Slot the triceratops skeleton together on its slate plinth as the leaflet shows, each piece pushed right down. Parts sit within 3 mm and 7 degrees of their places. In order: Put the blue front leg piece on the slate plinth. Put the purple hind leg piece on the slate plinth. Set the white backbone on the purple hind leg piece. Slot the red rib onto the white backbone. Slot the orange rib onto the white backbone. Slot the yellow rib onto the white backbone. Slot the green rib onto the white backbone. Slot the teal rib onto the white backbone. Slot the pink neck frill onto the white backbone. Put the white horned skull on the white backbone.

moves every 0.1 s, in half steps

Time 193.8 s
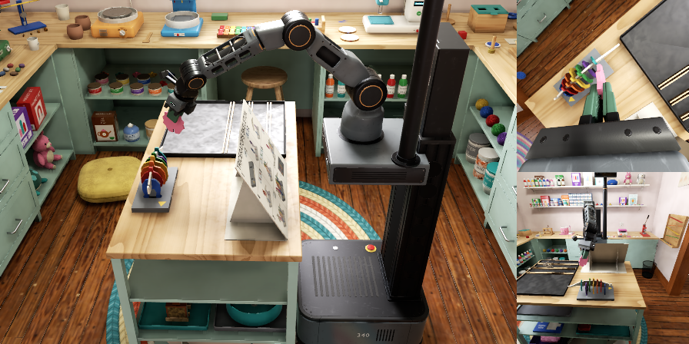C534 R430713645458588523547499588006e529639650

R454530401500464500500
R454532401500464500500
R456534404498464501500
R456536409498466501500
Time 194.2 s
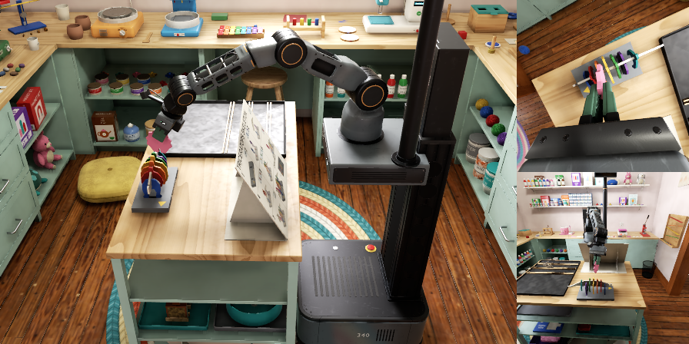C534 R422718626454588513525499597006e522650643

R462538420498470501500
R467538431500474500500
R473536443500480500500
R477534455498484501500
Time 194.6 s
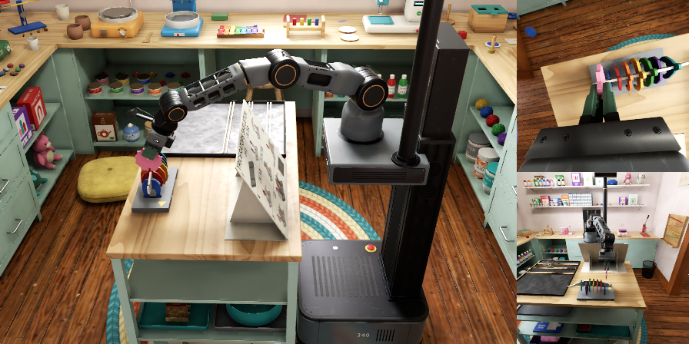C534 R415726609452588503505499600006e517664636

R481530469498488501500
R486528480500492500500
R492524488500496500500
R495520496
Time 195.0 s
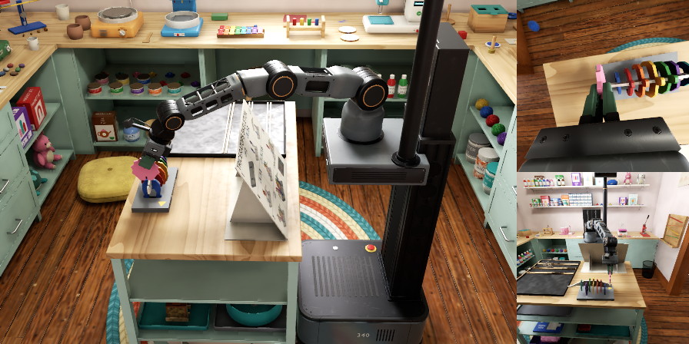C534 R414731605452588500500499600006e515672634

R496512501
R494508502
hold
R497506502
